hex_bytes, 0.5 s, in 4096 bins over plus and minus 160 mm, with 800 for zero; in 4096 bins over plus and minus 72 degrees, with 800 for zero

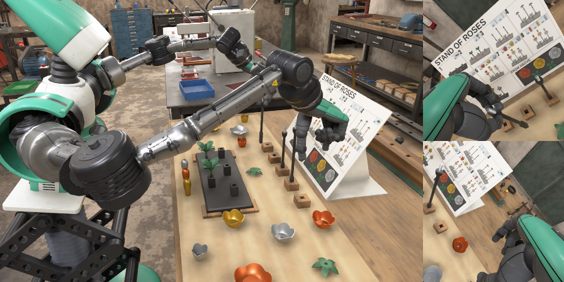R 205 333 623, 1 100 0, 84 -1 54, 35, tips 15 12 125, 15 81 125, 6 43 74, -10 40 66, -22 39 59. L 149 362 1023, 0 100 0, -99 0 -14, 5, tips 15 -37 124, 24 -56 125, 6 -58 125, -10 -41 57, -22 -41 52. Base. Camera 598, -2 44 90, 100 4 0

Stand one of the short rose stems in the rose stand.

800800800800800800A1B800800800800800800800800800800800800800800800758C1961A800800800FFF8008008008008008008008008008008008007FA7EF7F2800800800
